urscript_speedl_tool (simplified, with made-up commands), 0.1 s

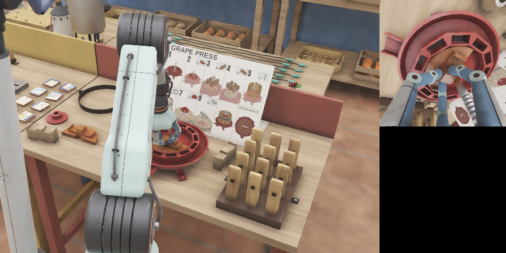R -70 853 1123, 8 98 19, 42 -20 89, 18, tips 0 -9 145, 19 10 145, -18 9 145. Base. Camera 946, 1 58 82, 100 -2 0

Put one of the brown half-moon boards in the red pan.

speedl(in_tool([0.001, -0.002, 0.017, 0.00, 0.00, 0.00]), a=5)
rq_move(250)
set_thumb([0.000, 0.000, 0.000])
set_index([0.000, 0.000, 0.000])
set_middle([0.000, 0.000, 0.000])
set_base([0.000, 0.000, 0.00])
